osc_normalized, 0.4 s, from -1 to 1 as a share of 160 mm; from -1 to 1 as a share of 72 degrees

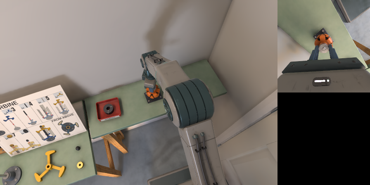R 626 2 108, 0 0 -100, -83 56 0, 33. Base. Camera 198 123 907, 47 -5 -88, -30 -95 -11

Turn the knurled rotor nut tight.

[-0.004, -0.007, 0.000, -0.006, -0.001, 0.044, 1.00, 0.000, 0.000, 0.000]
